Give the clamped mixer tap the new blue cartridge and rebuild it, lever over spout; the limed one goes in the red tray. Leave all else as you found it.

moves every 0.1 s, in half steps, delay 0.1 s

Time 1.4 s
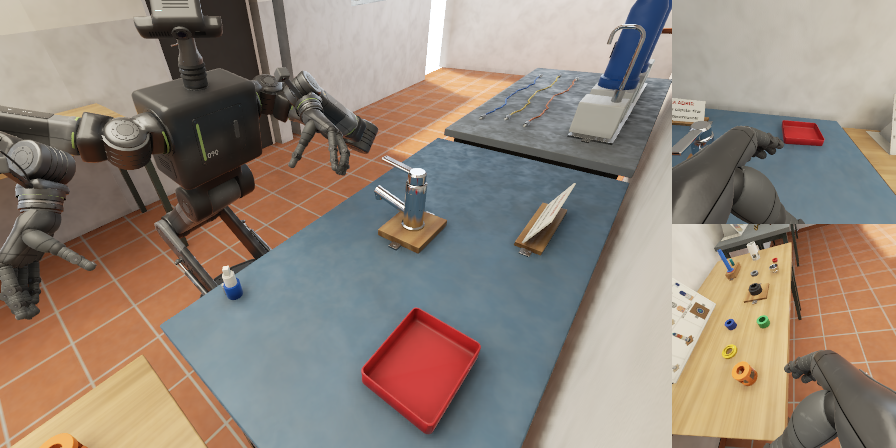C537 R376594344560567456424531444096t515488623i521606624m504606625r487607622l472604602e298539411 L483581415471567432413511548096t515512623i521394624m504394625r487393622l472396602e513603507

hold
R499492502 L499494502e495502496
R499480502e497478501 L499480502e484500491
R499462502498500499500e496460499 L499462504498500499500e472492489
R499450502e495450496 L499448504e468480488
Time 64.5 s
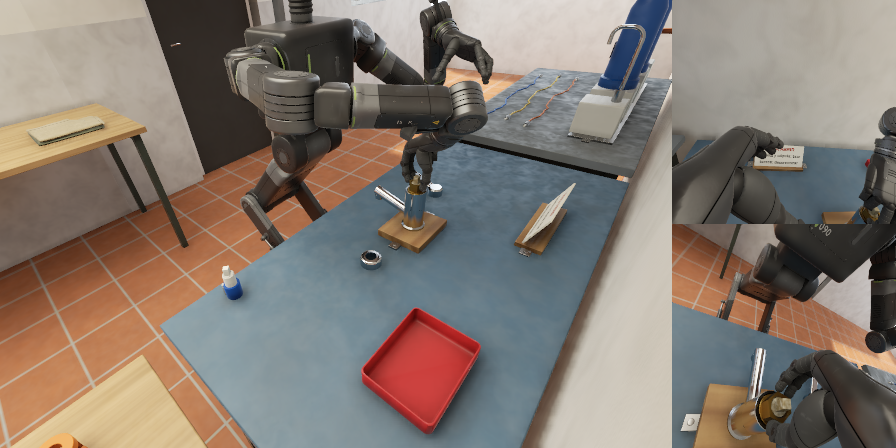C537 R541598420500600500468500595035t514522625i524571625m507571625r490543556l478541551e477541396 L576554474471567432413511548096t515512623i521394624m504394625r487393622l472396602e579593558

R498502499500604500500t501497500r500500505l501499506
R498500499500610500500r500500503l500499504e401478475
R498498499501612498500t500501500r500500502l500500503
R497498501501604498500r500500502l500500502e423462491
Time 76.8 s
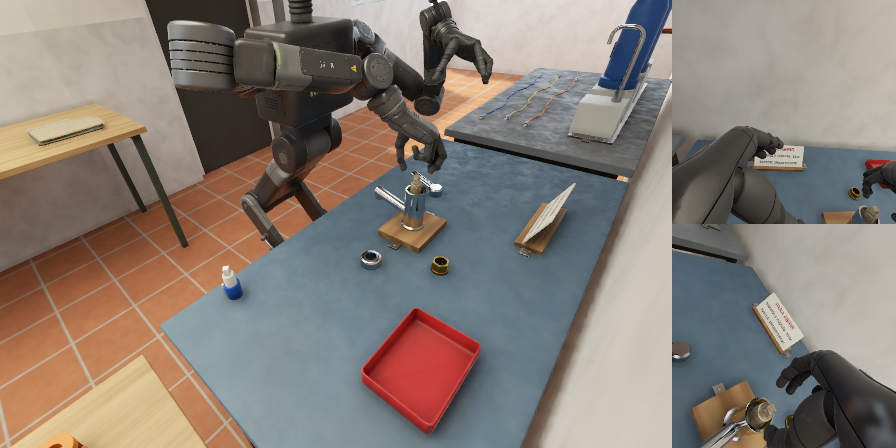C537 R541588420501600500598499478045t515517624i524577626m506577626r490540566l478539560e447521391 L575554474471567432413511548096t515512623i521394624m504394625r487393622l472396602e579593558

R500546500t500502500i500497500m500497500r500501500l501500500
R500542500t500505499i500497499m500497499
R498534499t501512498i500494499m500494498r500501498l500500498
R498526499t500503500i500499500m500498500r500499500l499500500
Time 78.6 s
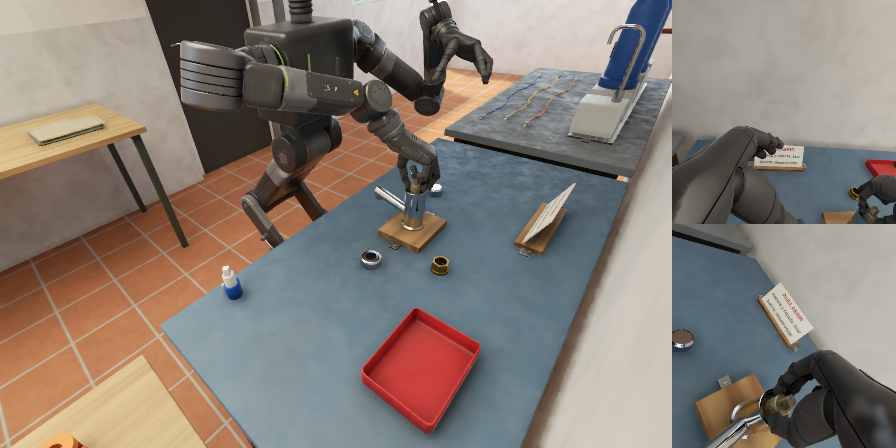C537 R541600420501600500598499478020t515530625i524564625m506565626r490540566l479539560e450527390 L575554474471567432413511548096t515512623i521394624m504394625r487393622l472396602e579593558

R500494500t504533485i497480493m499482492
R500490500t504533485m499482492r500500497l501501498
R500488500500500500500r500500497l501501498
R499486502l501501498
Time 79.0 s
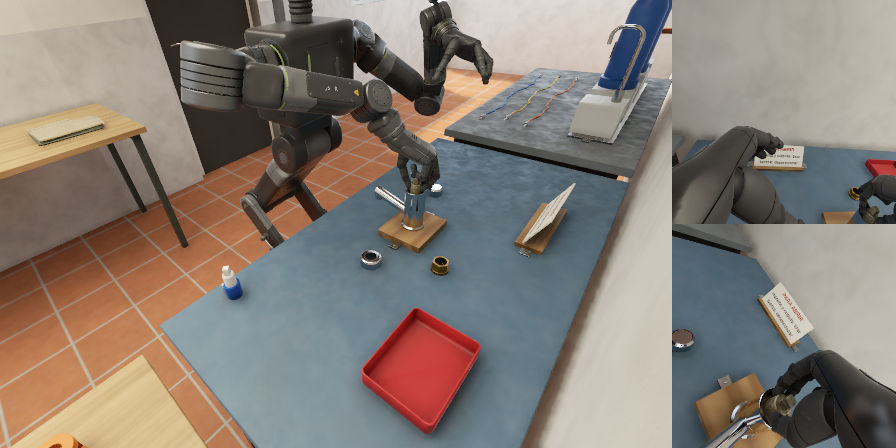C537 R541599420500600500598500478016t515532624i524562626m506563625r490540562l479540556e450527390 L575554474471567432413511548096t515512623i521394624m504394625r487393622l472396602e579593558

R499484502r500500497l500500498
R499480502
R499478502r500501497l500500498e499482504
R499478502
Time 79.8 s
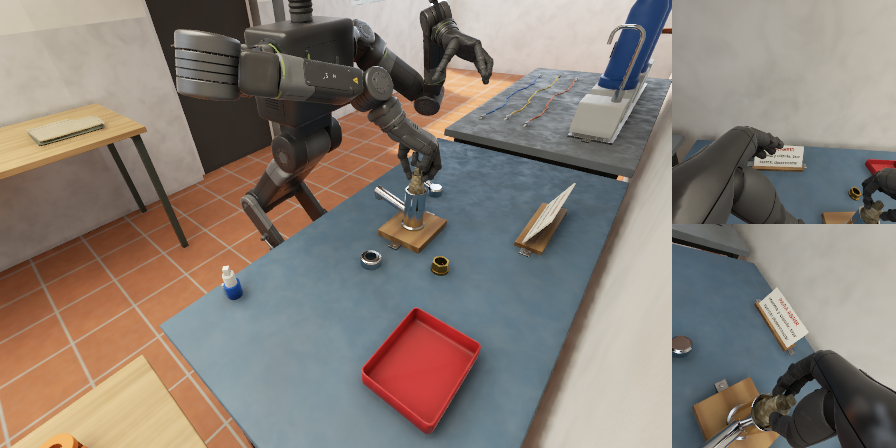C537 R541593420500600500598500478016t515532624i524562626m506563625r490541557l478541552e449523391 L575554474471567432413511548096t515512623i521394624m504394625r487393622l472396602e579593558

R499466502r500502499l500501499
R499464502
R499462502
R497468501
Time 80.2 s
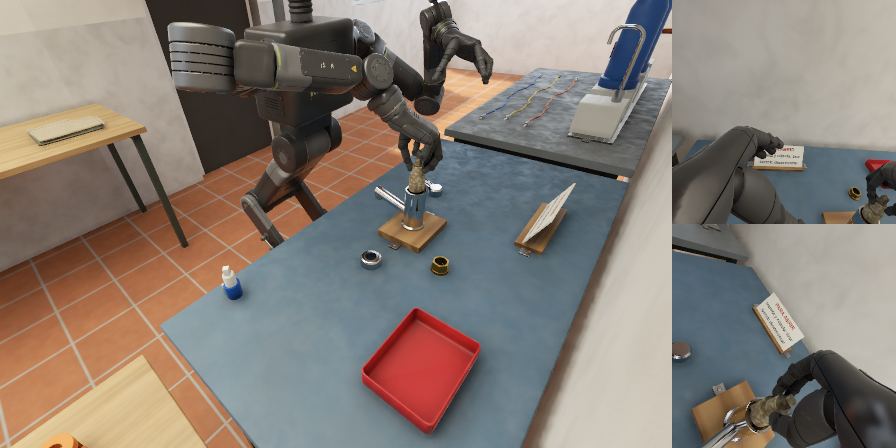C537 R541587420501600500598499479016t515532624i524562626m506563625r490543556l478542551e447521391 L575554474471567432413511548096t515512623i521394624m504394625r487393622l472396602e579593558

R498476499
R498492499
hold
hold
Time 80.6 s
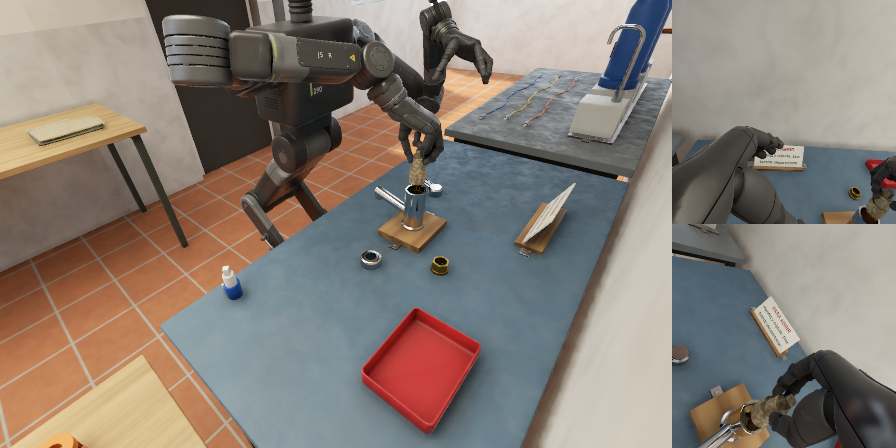C537 R541583420500600500598500478016t515532624i524562626m506563625r490543556l478542551e446519392 L575554474471567432413511548096t515512623i521394624m504394625r487393622l472396602e579593558

R499498502
hold
R497502489500502500500t504530487i497483493m499484492
R494510465500506500500t504527488i497484494m499485493e485502500
R488516438500510500500t504525490i497485495m499486494
R485520420500514500500t503524490i497486495m499488494
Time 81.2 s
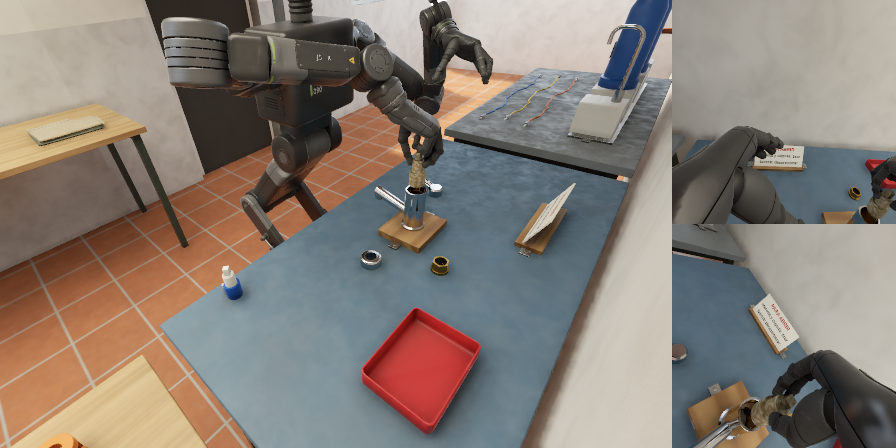C537 R540584418500600500597500478016t516531624i525562625m506563625r490543556l478542551e445519391 L575554474471567432413511548096t515512623i521394624m504394625r487393622l472396602e579593558

R482524409500516500500t503524491m500488495
R482526404501516498500t502523491i497486495m500489495
R482524404501516498500t501522492e471520497
R482526402500516500500i497487495e480516498
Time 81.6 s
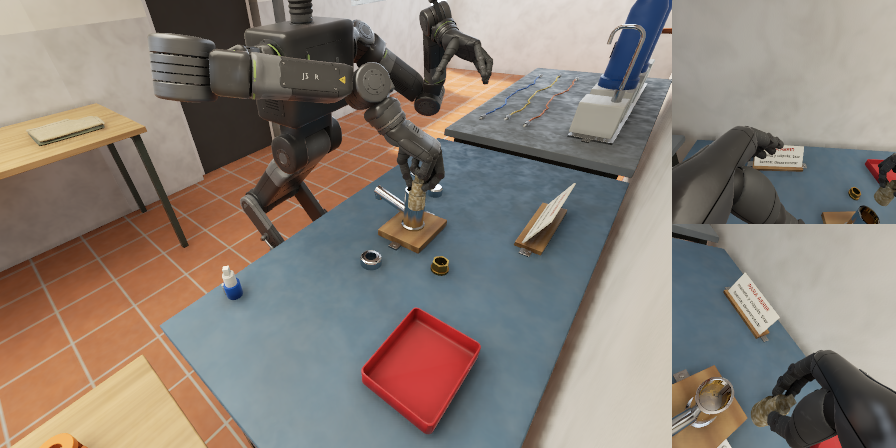C537 R537589399501600501594500467016t517531624i524562626m506563625r490543556l478542551e438524390 L575554474471567432413511548096t515512623i521394624m504394625r487393622l472396602e579593558

R483524405500516500500e488514498
R482526402500518500500t501522492m500490496e488514498
R482526402498518499500i498487496
R482524402499516497500
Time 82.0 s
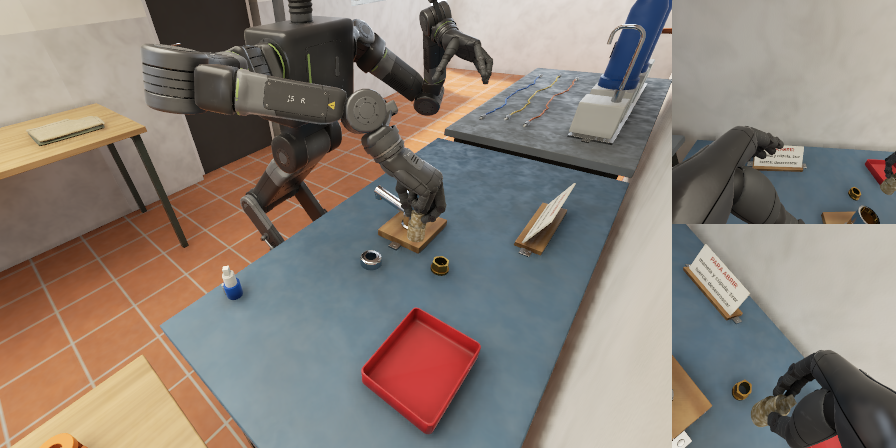C537 R533595379501600501590500456016t517531624i524562625m506562625r490543556l478542551e435527390 L575554474471567432413511548096t515512623i521394624m504394625r487393622l472396602e579593558

R483524405501516498500
R482524404501516498500
R482524402500516500500
R482524402498516499500e523510494
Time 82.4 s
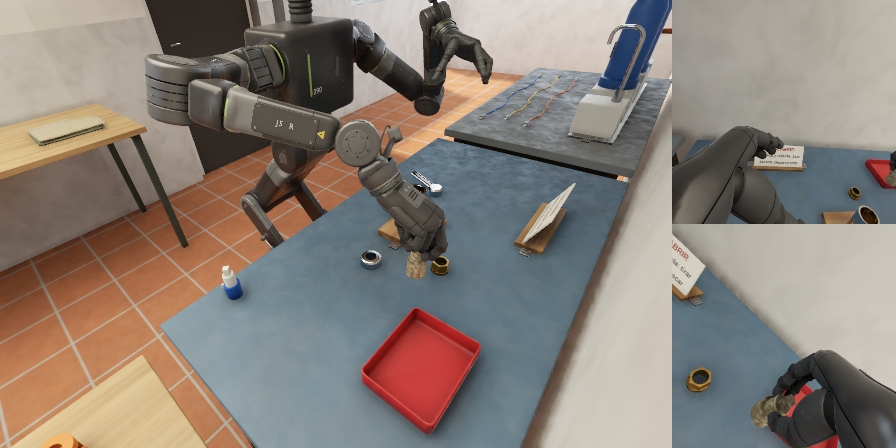C537 R530600359502600502584499446017t517531624i524562626m507563625r490543556l478542551e435531389 L575554474471567432413511548096t515512623i521394624m504394625r487393622l472396602e579593558

R483524405498518499500
R484522409498516499500t500521493
R484522416500516500500
R487518429501512498500
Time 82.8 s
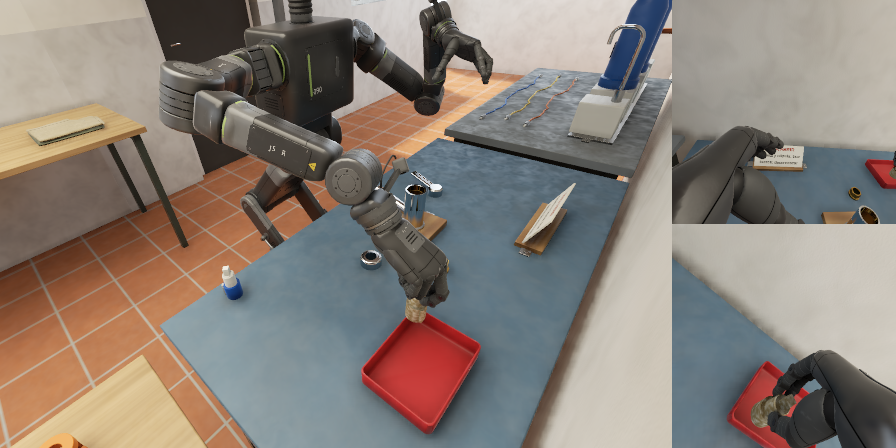C537 R526605340502600501577499437017t517531624i524562626m507563625r490543556l478542551e440535389 L575554474471567432413511548096t515512623i521394624m504394625r487393622l472396602e579593558

R491512449500510500500
R496504478498504499500
hold
R499498502
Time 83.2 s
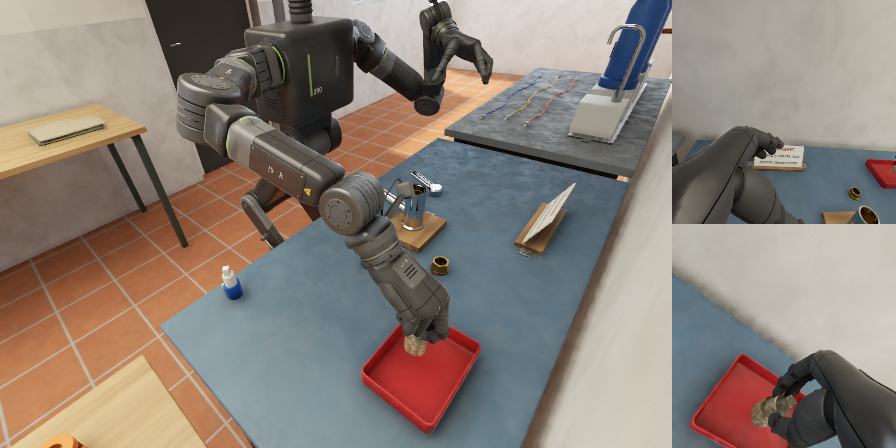C537 R524608329502600502573500432017t516530624i524561626m507563625r490543556l478542551e444539388 L575554474471567432413511548096t515512623i521394624m504394625r487393622l472396602e579593558

hold
R499502502
R500518500
R500534500502500501500
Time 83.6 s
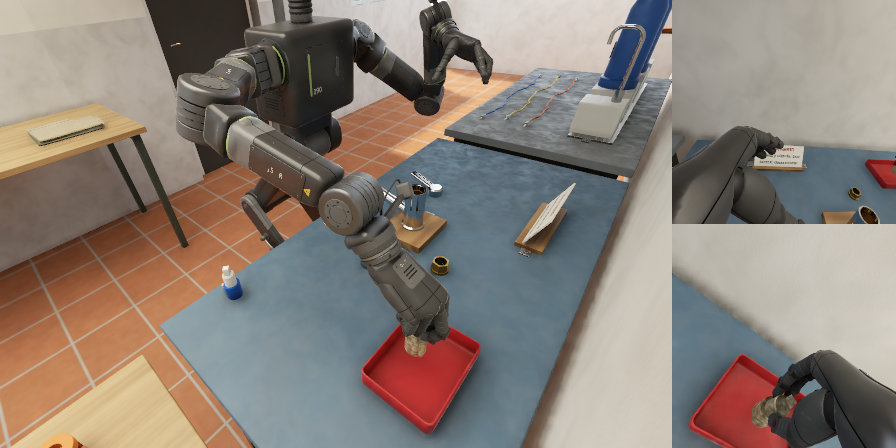C537 R524609329503600501573499432017t516530624i524561626m507563625r490543556l478542551e444539388 L575554474471567432413511548096t515512623i521394624m504394625r487393622l472396602e579593558

R502542501
R502538501
R500530500
R500520500
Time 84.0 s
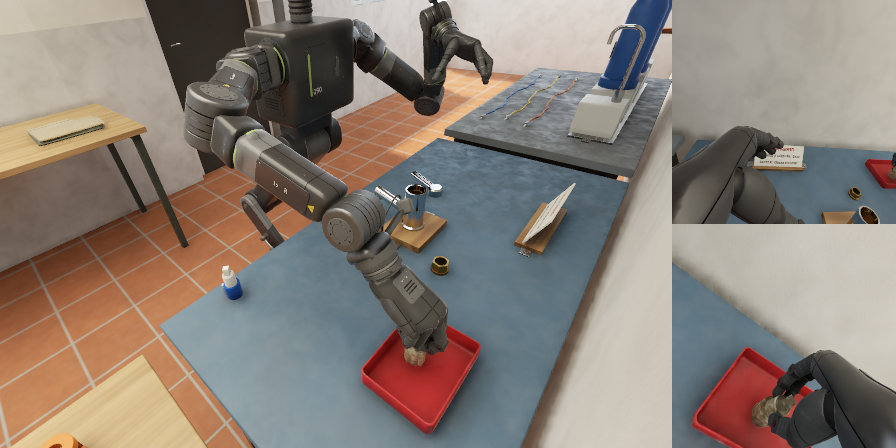C537 R525616328502600502573500432017t516530624i524561626m507563625r490543556l478542551e446543388 L575554474471567432413511548096t515512623i521394624m504394625r487393622l472396602e579593558

hold
hold
R499504502502500501500
hold
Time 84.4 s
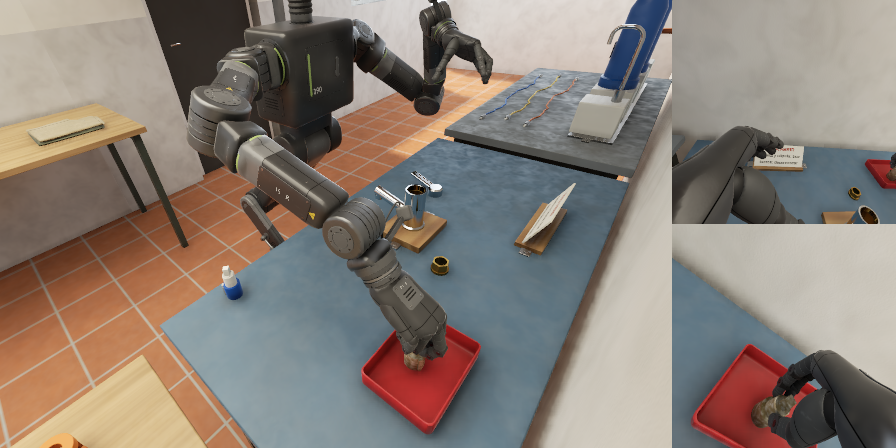C537 R525619328502600502573499432017t516530624i524561626m507562625r490543556l478542551e447545388 L575554474471567432413511548096t515512623i521394624m504394625r487393622l472396602e579593558

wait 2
Rt501512497i499494498m500495498
Rt501500500i500499500m500499500
Rt500499500i500501500m500501500
R499504502t500499500i500502500m500502500
Rt500499500i500502500m500503500
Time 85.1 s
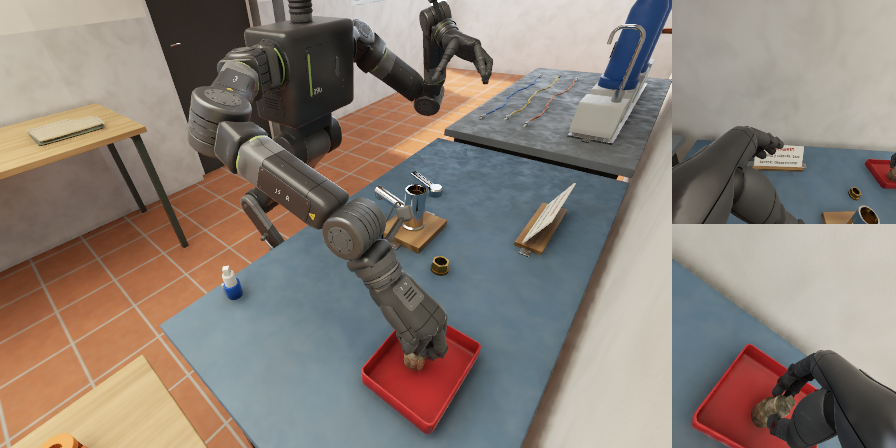C537 R525619328502600503573500432020t516528625i524562626m507564625r490543556l478542551e447545388 L575554474471567432413511548096t515512623i521394624m504394625r487393622l472396602e579593558

R499498502t500498500i500503500m500503500
R499482502t500492500i500510500m500508500r500499504l501498502e498486499
R499464502t499489500i499512500m500510500l500499503e494474500
R497442503t499492500r500498507l501498506
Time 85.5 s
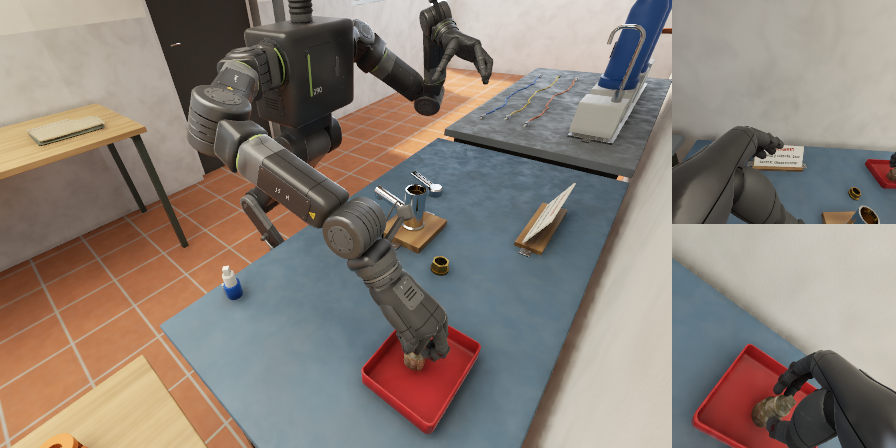C537 R525617328502600503573500432031t516524625i524569626m507569625r490542557l478541552e447544388 L575554474471567432413511548096t515512623i521394624m504394625r487393622l472396602e579593558

R487432507500502500500l500499503
R454448521500508500500r500500504
R419474538499514502500r500500502l500499503
R401496549499516502500r500500502l501499503
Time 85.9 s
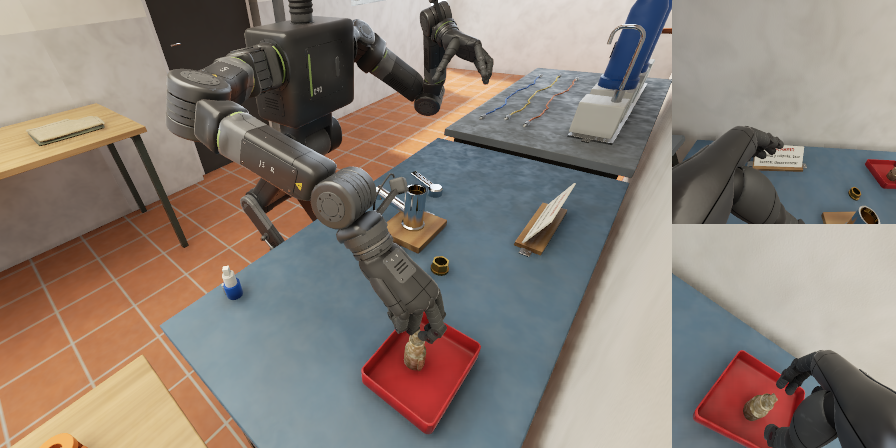C537 R519607331502600502570500429043t515518625i523576626m507576625r490541563l478540556e441537388 L576554474471567432413511548096t515512623i521394624m504394625r487393622l472396602e579593558

R399498550500518500500
R401500549500518500500r500499501l500500502
R399500548499518502500r500499501
R399502548501516503500
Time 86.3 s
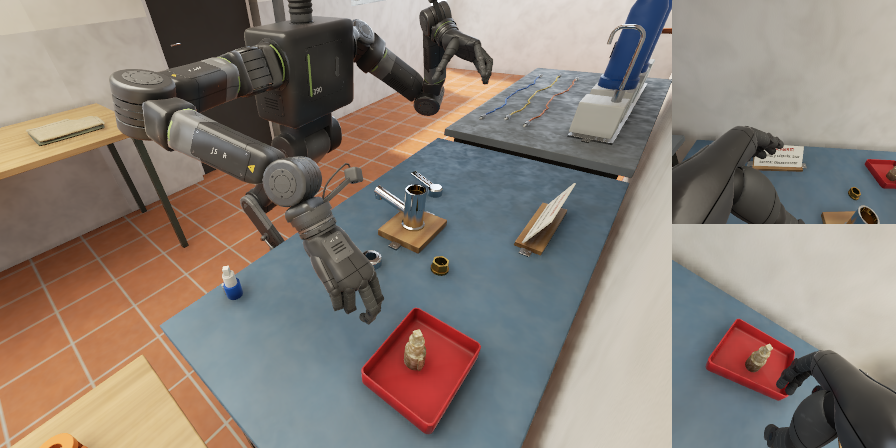C537 R498606341502600501561499421043t515517625i523576626m507576625r490540565l479539559e417536393 L575554474471567432413511548096t515512623i521394624m504394625r487393622l472396602e579593558

R399502550501516503500
R401502549502518501500
R401502549499518502500
R399502548499518502500
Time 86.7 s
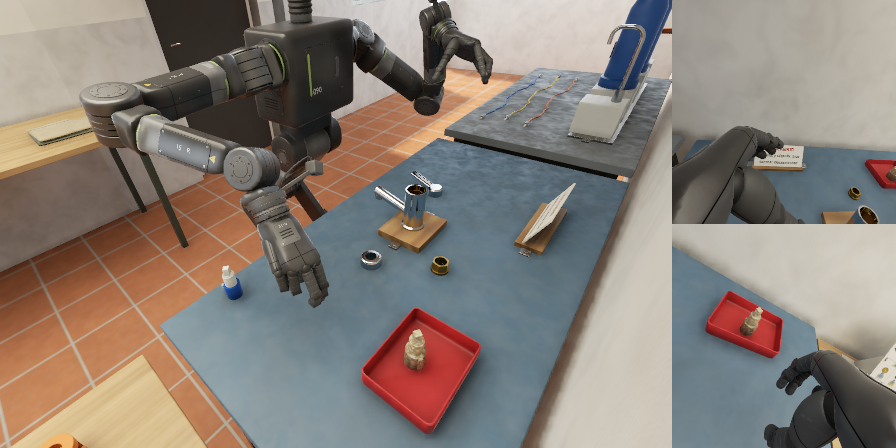C537 R478607351502600501551500414043t515517625i523576626m507576625r490540566l478539560e396543403 L575554474471567432413511548096t515512623i521394624m504394625r487393622l472396602e579593558

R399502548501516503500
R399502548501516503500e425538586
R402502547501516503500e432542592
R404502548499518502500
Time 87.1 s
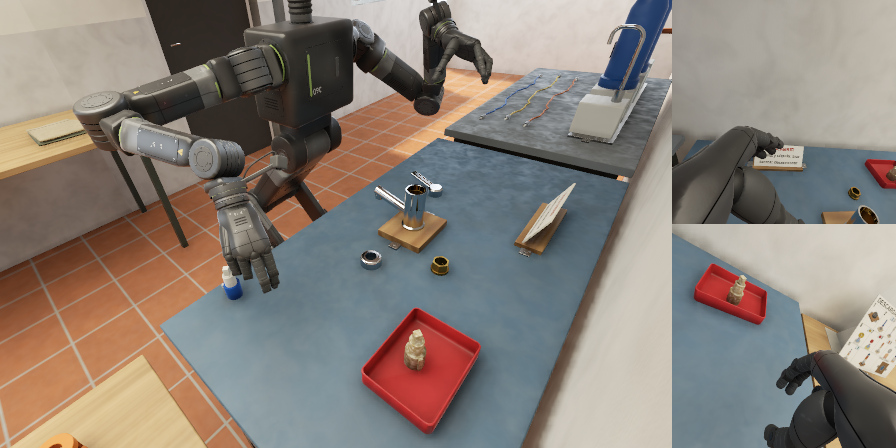C537 R459607359501600500541500409043t515517625i523576626m507576625r490540566l478539560e380550419 L575554474471567432413511548096t515512623i521394624m504394625r487393622l472396602e579593558

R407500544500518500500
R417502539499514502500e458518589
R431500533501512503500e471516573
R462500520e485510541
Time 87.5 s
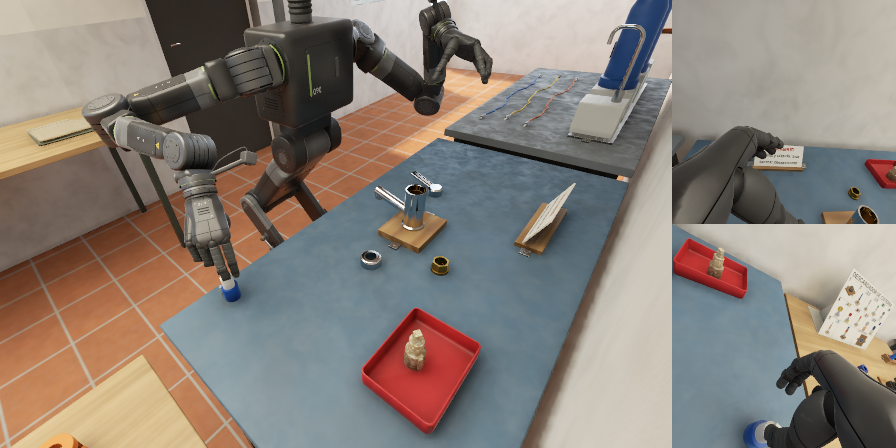C537 R440607368501600499530499405043t515517625i523576626m507576625r490540566l478539560e369556438 L575554474471567432413511548096t515512623i521394624m504394625r487393622l472396602e579593558

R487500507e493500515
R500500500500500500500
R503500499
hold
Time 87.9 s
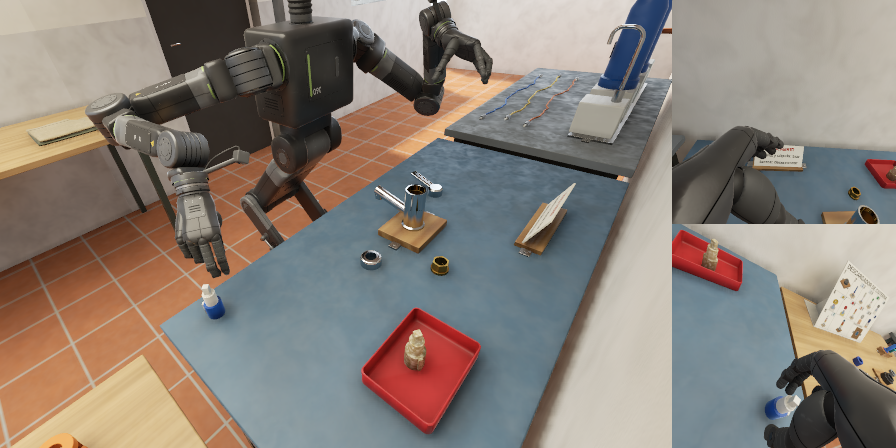C537 R435608371500600500527500404043t515517625i523576626m507576625r490540566l478539560e367557444 L575554474471567432413511548096t515512623i521394624m504394625r487393622l472396602e579593558

R495502488
R482508469
R471512453
R466514448
R473518458e506502487
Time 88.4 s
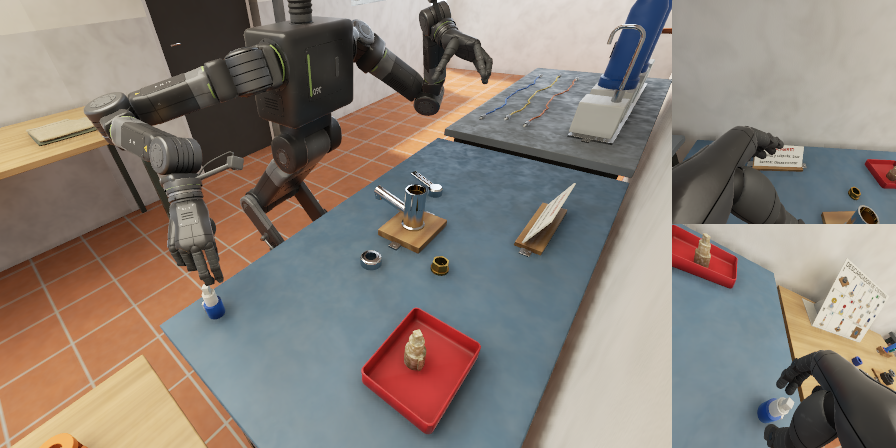C537 R432609366500600500527500404043t515517625i523576626m507576625r490540566l478539560e367556442 L575554474471567432413511548096t515512623i521394624m504394625r487393622l472396602e579593558

R488526479e504510495
R499532496e504506495
R502532501e501502498
R502526501e500504500
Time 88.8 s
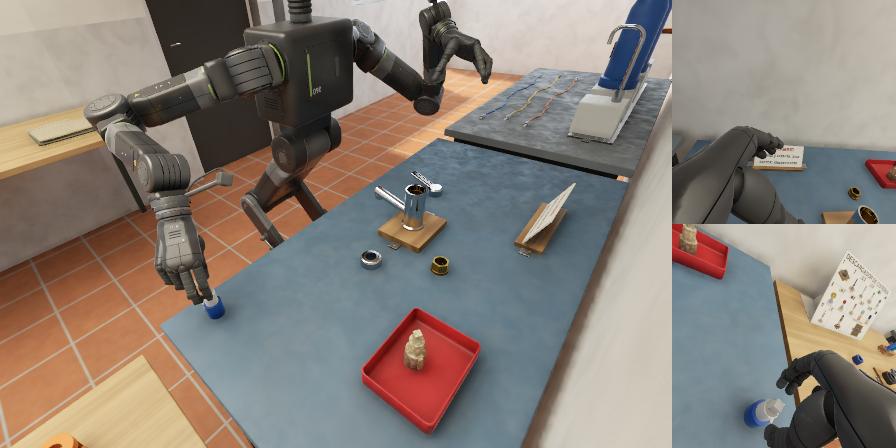C537 R428614360500600500528500404043t515517625i523576626m507576625r490540566l478539560e368557440 L575554474471567432413511548096t515512623i521394624m504394625r487393622l472396602e579593558

R502522501
R502516501
hold
hold
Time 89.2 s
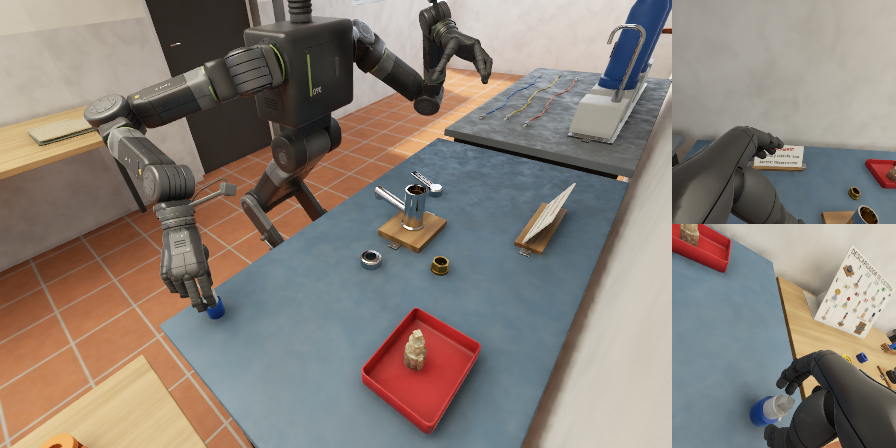C537 R428619360500600500528500404043t515517625i523576626m507576625r490540566l478539560e368557440 L575554474471567432413511548096t515512623i521394624m504394625r487393622l472396602e579593558

hold
R500500500
Rt500503500i500496500m500497500
Rt500509500i500490500m500491500
Rt500513500i500486500m500488500
Rt500512500i500491500m500488500
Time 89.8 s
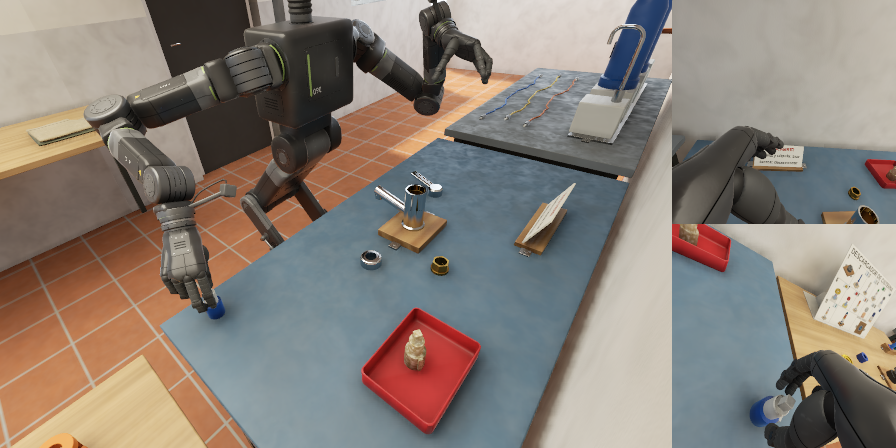C537 R428619360500600500527500404037t515520625i523572626m507573625r490540566l478539560e368557440 L575554474471567432413511548096t515512623i521394624m504394625r487393622l472396602e579593558

R502498501t500505500i500493500m500495500
R502496501t500500499i500497499m500500499
R502490501t501508497i499493498m499497498r500500499l501500499
R507474504500496500500t502517495i499491497m499493497r500500497l501500497
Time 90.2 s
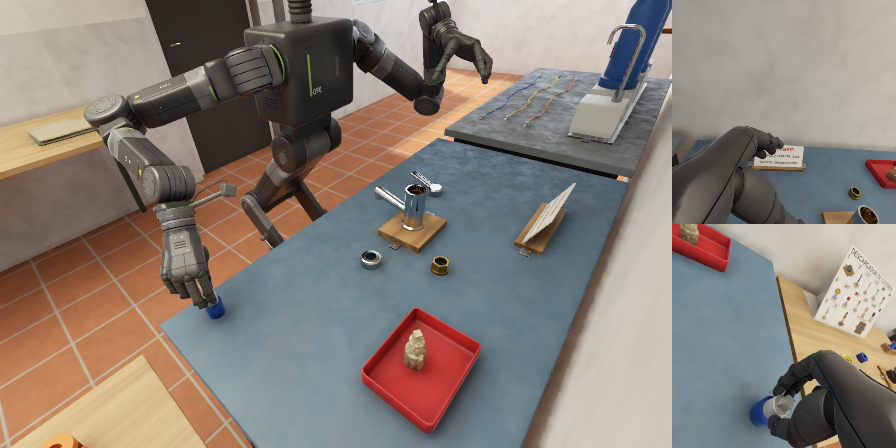C537 R428619360500600500527500404021t515528625i524563626m507564626r490540566l478539560e368557440 L575554474471567432413511548096t515512623i521394624m504394625r487393622l472396602e579593558

R514460509500492500500t502519494i499491497m499492497
R532462518500482500500t502514496i499492497m500495498r500500497
R551472526500470500500t502516496i498491497m500494498r500500497l501500497e502494492
R561478532500464500500t502517494i498490496m500493497e504494489
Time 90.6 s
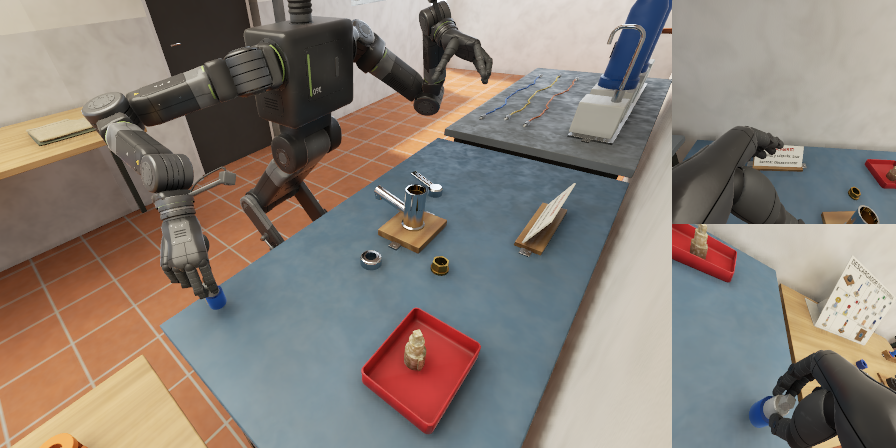C537 R430614361500600500531500405017t515530624i524562626m506562624r490540563l479539557e368556440 L575554474471567432413511548096t515512623i521394624m504394625r487393622l472396602e579593558

R565480533500462500500t503519493i498489496m500492496r500500497e505494485
R565480535500464500500r500500497l500500498
R563482534500464500500m500492497l500500498
R563482534500464500500t502519494r500501498l500501498
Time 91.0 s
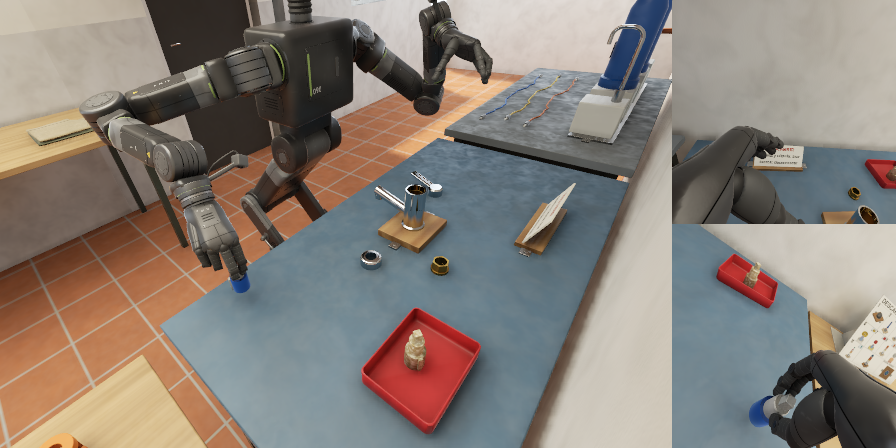C537 R444609368500600500556500417017t515530624i524562625m506562624r490540560l479539554e369554437 L575554474471567432413511548096t515512623i521394624m504394625r487393622l472396602e579593558

R563482534500462500500e513494473
R563480532500462500500e513496471
R561480532501464498500r499501499l500501499e516496469
R563480534501464498500
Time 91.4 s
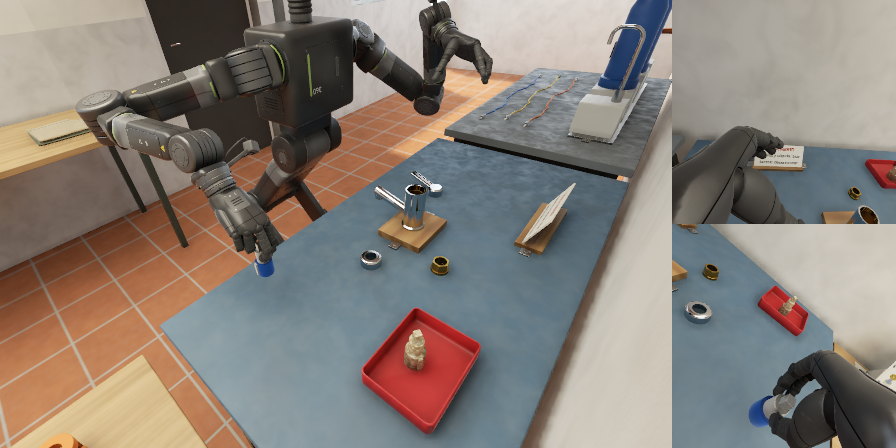C537 R455606374500600500574500432017t515530624i524562625m506562624r491540558l479540553e371552431 L575554474471567432413511548096t515512623i521394624m504394625r487393622l472396602e579593558

R563482534500464500500
R563480534500462500500r500501499l500501499
R561482534500464500500
R561482534500464500500
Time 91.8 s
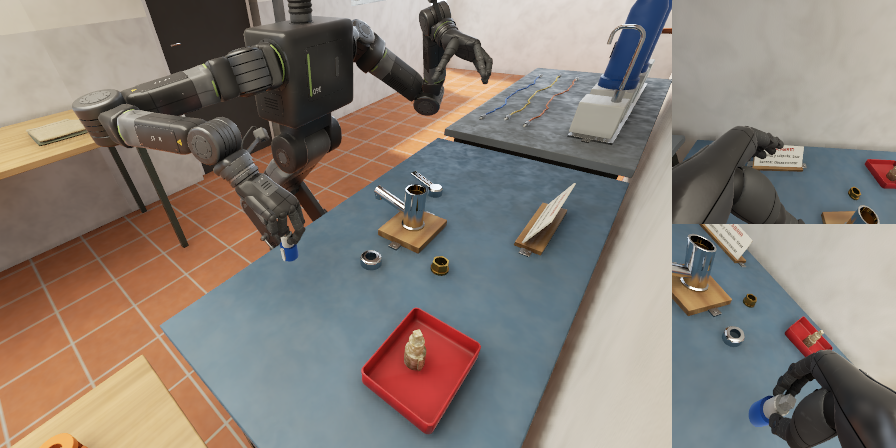C537 R469602382500600500590500457017t515530624i524562625m506562624r490541557l479541552e376550423 L575554474471567432413511548096t515512623i521394624m504394625r487393622l472396602e579593558

R563480534500464500500r500502499
R563480532500464500500
R563482534500462500500
R563482534500462500500
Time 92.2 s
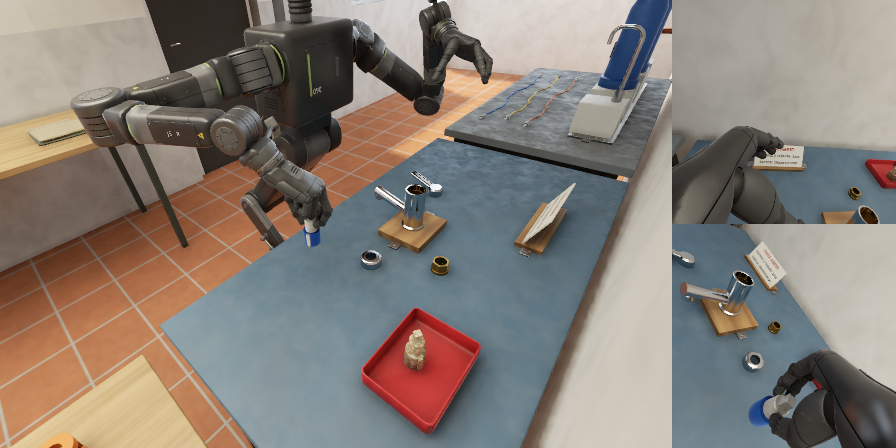C537 R482598389500600500598500481017t515530624i524562625m506562624r490543556l478542551e383547414 L575554474471567432413511548096t515512623i521394624m504394625r487393622l472396602e579593558

R563480534501464498500
R563480534501464498500
R561482534500464500500
R561482534500464500500
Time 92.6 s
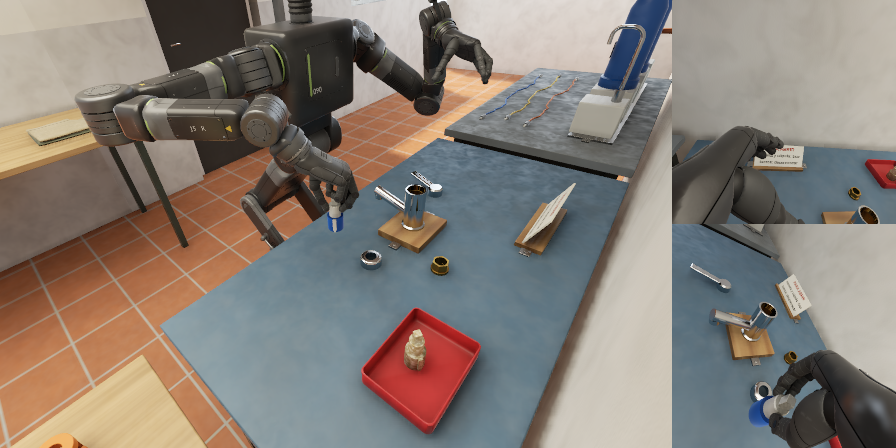C537 R494594395501600500600499507017t515530624i524562625m506562624r490543556l478542551e394543404 L575554474471567432413511548096t515512623i521394624m504394625r487393622l472396602e579593558

R561482534500464500500e569474461
R561482534500464500500e572472464 Le501502498
R563480534500464500500
R561482534500464500500
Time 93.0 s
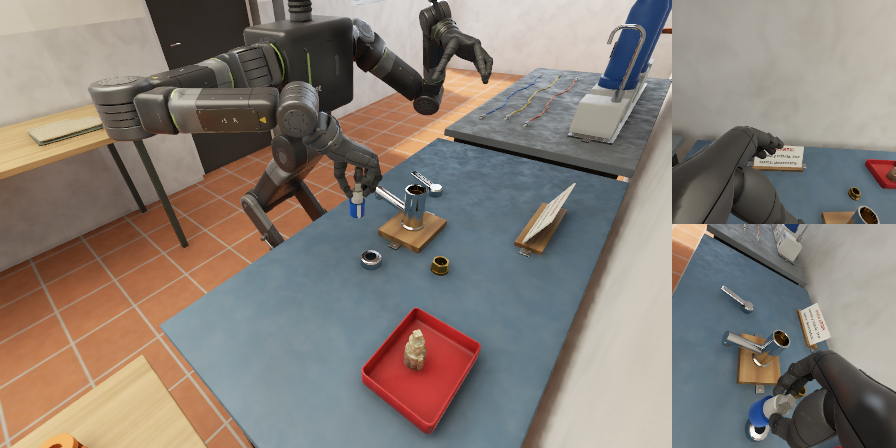C537 R507591402500600500594500533017t515530624i524562625m506562624r490543556l478542551e408538396 L575554474471567432413511548096t515512623i521394624m504394625r487393622l472396602e578592558

R563478534501464498500
R561482534500464500500
R561482534500464500500
R563482534500462500500e590482488
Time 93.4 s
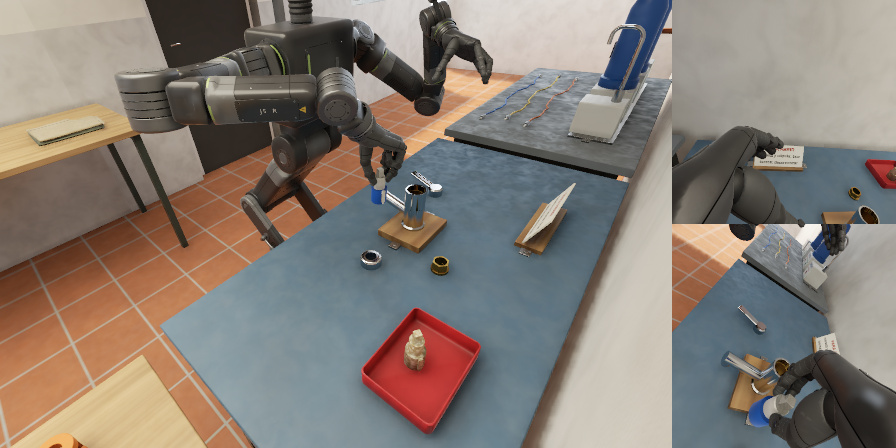C537 R518587408500600500585500553017t515530624i524562625m506562624r490543556l478542551e424534391 L575554474471567432413511548096t515512623i521394624m504394625r487393622l472396602e579593558

R561480534501464498500
R561480534501464498500
R558486535500466500500
R550500528500470500500
